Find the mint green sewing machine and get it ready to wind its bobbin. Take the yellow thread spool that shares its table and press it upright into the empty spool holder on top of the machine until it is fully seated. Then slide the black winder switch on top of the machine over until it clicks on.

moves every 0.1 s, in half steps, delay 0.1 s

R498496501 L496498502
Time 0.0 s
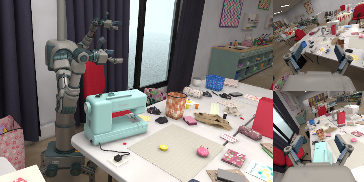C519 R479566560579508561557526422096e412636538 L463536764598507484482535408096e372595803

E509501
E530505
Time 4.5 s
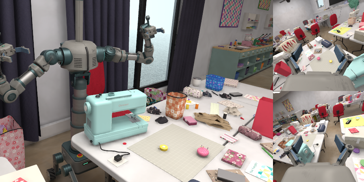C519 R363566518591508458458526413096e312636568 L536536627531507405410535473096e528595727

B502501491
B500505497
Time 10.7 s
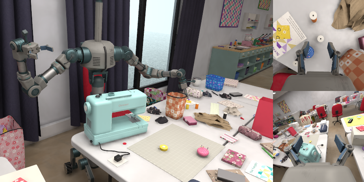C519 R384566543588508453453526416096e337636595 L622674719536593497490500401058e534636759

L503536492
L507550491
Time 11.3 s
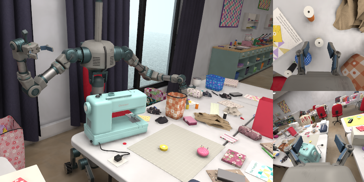C519 R384566542588508453453526416096e337636595 L625689716535594497490501401058e534640753

L507518501
L503508501
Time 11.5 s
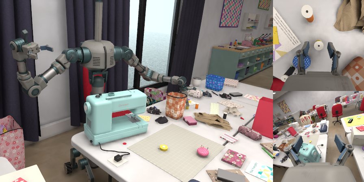C519 R384566542588508453453526416096e337636595 L626691716535594497490501401058e535640753

hold
hold
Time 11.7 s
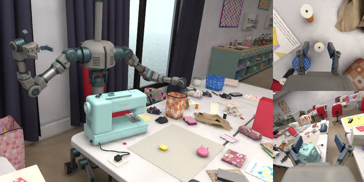C519 R384566542588508453453526416096e337636595 L626693716535594497490501401058e535641752

hold
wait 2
L496494502
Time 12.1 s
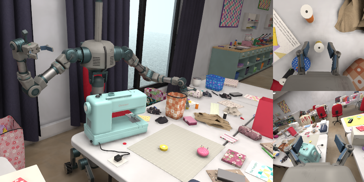C519 R384566542588508453453526416096e337636595 L626692716536593497490500401058e535641752

hold
hold
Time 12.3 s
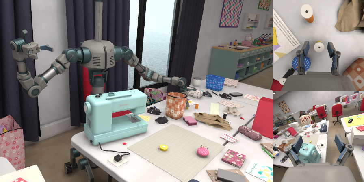C519 R384566542588508453453526416096e337636595 L626692716536593497490500401058e535641752

hold
L498496501500500500460
L498496501500500500460
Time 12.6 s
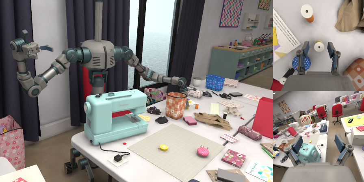C519 R384566542588508453453526416096e337636595 L626692716536593497490500401058e535641753

L498496501500500500460
L498498501500500500460
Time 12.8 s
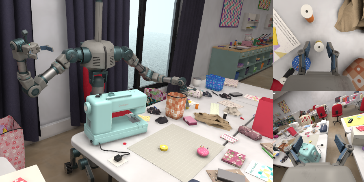C519 R384566542588508453453526416096e337636595 L626692716535593497490500401035e535641753

L498498501500500500472
hold
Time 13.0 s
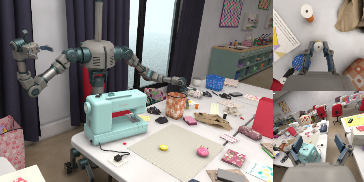C519 R384566542588508453453526416096e337636595 L626692716535593497490501401027e535641753

L498486501
L497464497
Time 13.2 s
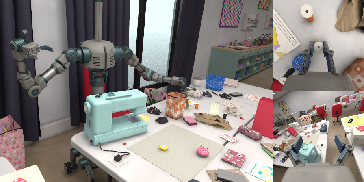C519 R384566542588508453453526416096e337636595 L626692716535593497490501401027e535641753

L493434494
L491408493
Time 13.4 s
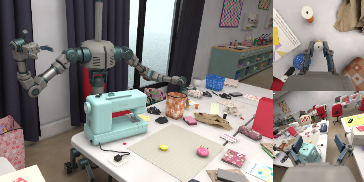C519 R384566542588508453453526416096e337636595 L625687715536593497490501401027e535639754

L489394490e517474510
L487392486e521474504
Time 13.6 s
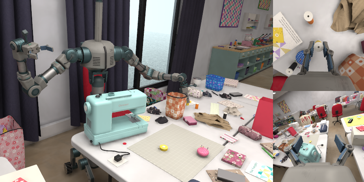C519 R384566542588508453453526416096e337636595 L625680715536593497490500401027e536637755

L482392479e524472500
L477392473
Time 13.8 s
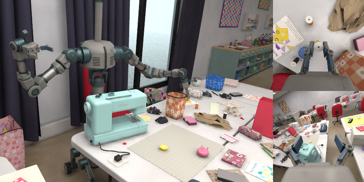C519 R384566542588508453453526416096e337636595 L623666713536593497490500401027e539633756

L472398466500502500500
L469400463e529452503
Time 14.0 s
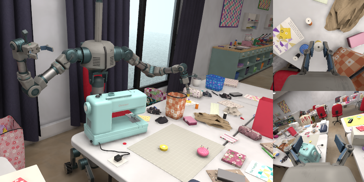C519 R384566542588508453453526416096e337636595 L621654709536593497490500401027e542629756

L464404457499508503500e533440505
L459408450499514503500e532452493
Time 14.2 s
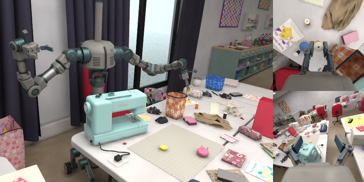C519 R384565542588508453453526416096e337636595 L618644705537593496488501401027e545623757

L453416446501518502500e530464483
L449420442501520502500
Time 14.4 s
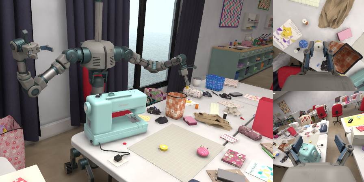C519 R384566543588508453453526416096e337636595 L613635699536593494483500402027e548620755

L446426441498520501500
L443430438498520501500
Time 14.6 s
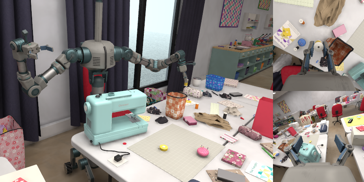C519 R384566542588508453453526416096e337636595 L608627693535593492475501403027e551615754

L437436434499520503500
L433442431499520503500
